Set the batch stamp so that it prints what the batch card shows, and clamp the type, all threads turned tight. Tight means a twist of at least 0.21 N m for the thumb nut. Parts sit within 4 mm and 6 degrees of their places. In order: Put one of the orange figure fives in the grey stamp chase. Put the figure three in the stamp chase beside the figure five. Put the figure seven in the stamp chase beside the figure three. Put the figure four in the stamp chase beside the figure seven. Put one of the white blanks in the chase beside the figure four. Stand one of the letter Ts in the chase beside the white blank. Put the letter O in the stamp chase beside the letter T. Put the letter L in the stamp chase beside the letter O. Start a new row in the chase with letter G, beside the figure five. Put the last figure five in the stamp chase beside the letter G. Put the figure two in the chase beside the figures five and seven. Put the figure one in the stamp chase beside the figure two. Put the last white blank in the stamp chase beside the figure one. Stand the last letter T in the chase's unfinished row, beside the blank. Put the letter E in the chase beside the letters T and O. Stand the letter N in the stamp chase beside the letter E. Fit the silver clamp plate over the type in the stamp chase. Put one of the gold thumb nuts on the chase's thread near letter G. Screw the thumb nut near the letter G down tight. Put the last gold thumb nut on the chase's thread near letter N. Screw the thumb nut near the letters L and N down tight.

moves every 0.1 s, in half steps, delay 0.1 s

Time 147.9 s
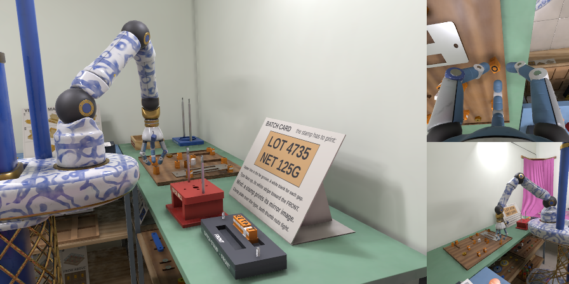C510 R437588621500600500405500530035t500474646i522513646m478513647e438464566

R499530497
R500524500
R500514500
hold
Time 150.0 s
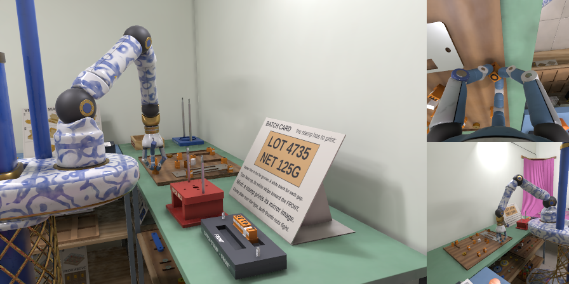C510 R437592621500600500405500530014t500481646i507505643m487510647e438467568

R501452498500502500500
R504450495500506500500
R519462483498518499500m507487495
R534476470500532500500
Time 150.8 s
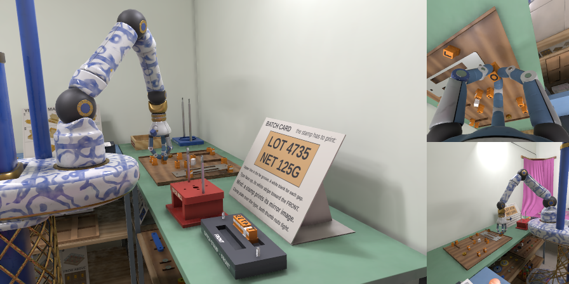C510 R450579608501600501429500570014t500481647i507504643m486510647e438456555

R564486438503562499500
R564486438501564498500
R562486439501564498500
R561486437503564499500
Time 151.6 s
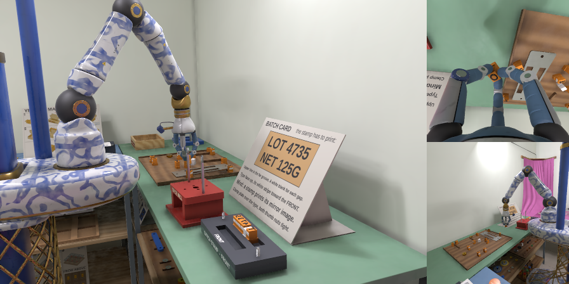C510 R476573583504600503512497599014t500481647i507504643m485509647e439449542

R556486433503562499500
R554486432504564499500
R552486431504566499500
R548486430504564501500
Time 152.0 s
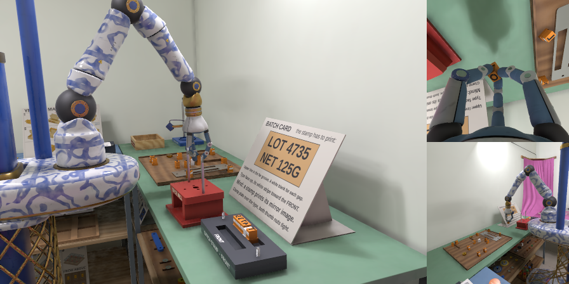C510 R489570566506600504562493578014t500481647i507504643m485509647e440447535

R547486427504564501500
R545486427504564499500i500499499
R543486426504564499500
R539486425504566501500
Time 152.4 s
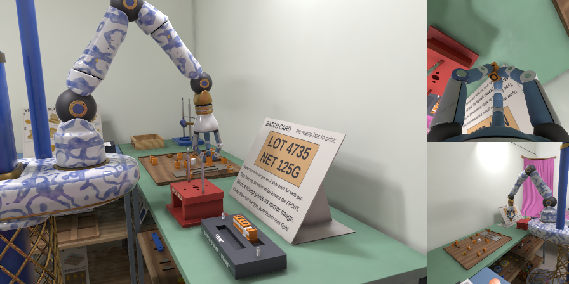C510 R499567550507600505591492540014t500481647i507504643m485509647e441446530

R537488424506566502500
R536492422506564500500e510504489
R534498421506564500500
R532502420506566502500
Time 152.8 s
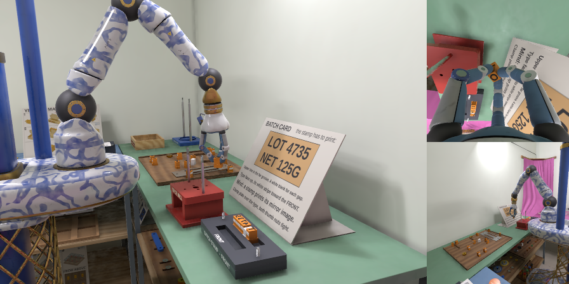C510 R507565533508599506599492492014t500481647i507504643m485509647e443447526

R531502420506566502500
R527504418506564502500
R525504418506564502500
R523504417506564502500
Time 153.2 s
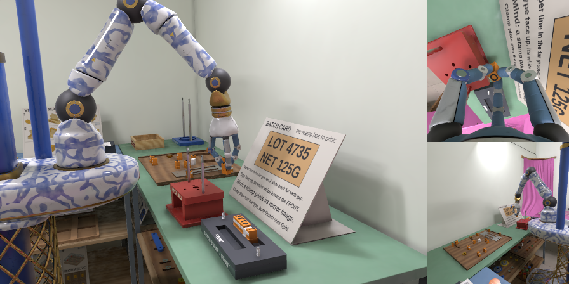C510 R513566516509599507584496445014t500481647i507504643m485509647e448449522

R521506416506564502500
R519506416506564500500i501500500
R517508415508564501500
R515512414508564503500i497499499
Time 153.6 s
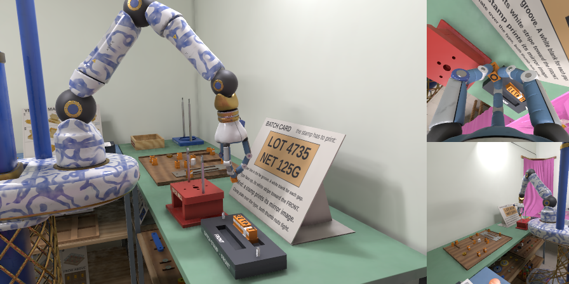C510 R518568497511599508548502412014t500481647i508504643m485509647e454453517

R515516414508564503500
R513516415508562503500
R510516412508562503500i499500500
R510518412508562503500
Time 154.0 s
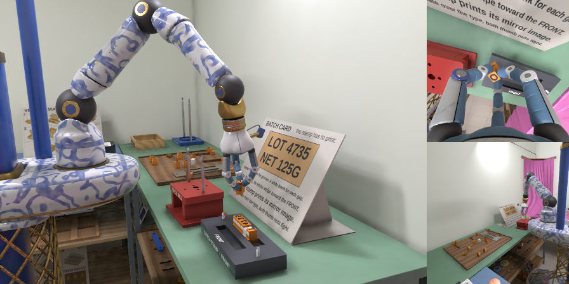C510 R520571481511599509508508401014t500481647i507504643m485509647e460458513

R510520412508562503500
R508518412508562503500
R507518413508562503500
R507518415508560503500
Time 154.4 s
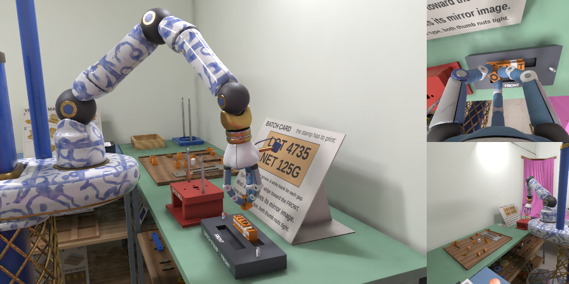C510 R523575459513599509456514411014t500481647i507504643m485509647e468468502

R506516424508554503500
R504512436506546502500
R503510455504532499500
R502506469503520499500
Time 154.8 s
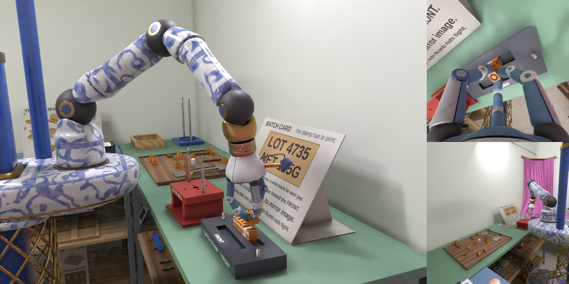C510 R524578446514599510430517430014t500481647i507504643m485509647e472474496

R501502485500510500500
hold
Ri500499499
hold
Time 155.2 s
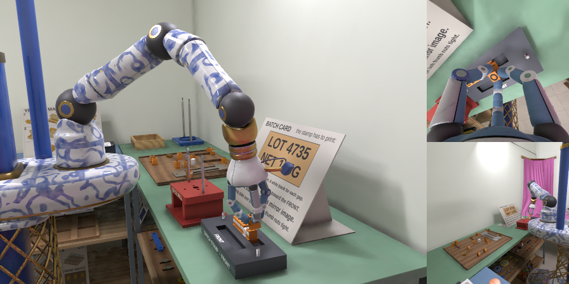C510 R524579443515598510426517435014t500481647i507504643m485509647e472477493

R500500500
R502504501497494501500
R504510499492486504500
R504516499492486504500
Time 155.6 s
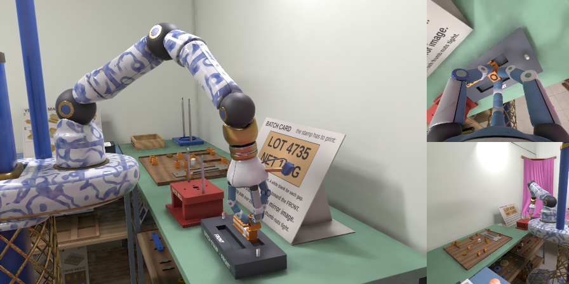C510 R524580443513599508429515431014t500481647i507503642m485509647e473477494

R504520501494488504500
R502524501
R500526500498498499500
R498520499
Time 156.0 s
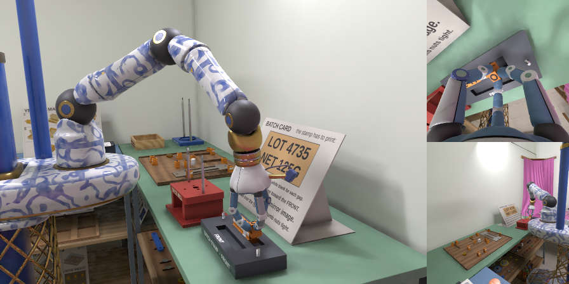C510 R525585443511599506433512427014t500481647i507503642m485509647e475481494

R499514502
R497508501
R496504501499500502500
R499504502498500506500
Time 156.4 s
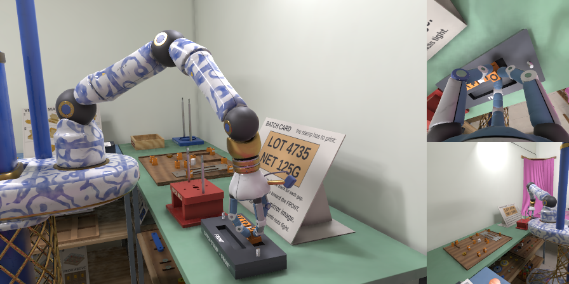C510 R524587443511599506432511427014t500481647i507503642m485509647e475481494

R503506503496500511500
R505508504495500515500
R505508504495500515500
R503508503497500509500
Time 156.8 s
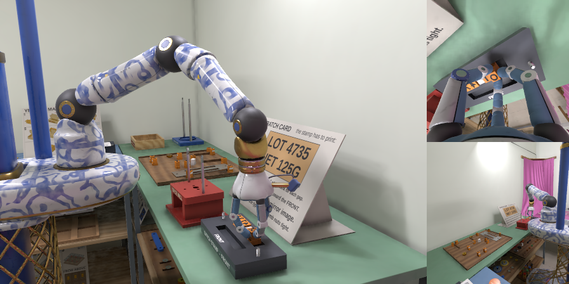C510 R525589444501600503432503427014t500481647i507503642m485509647e478486497

R502506501499500504500i501499500m509488493
hold
hold
Ri497500499
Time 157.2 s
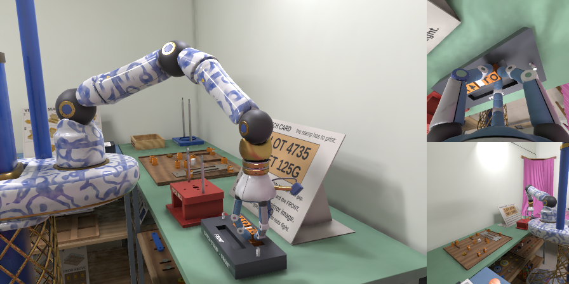C510 R525590444499600502432501427014t500481647i508503643m485509647e479488497

hold
R500500500t500508497m508492496
Rt500503499i500499500m503497499
Rt500499500i502500500m499500500
Rt500498500i502500500m499500500
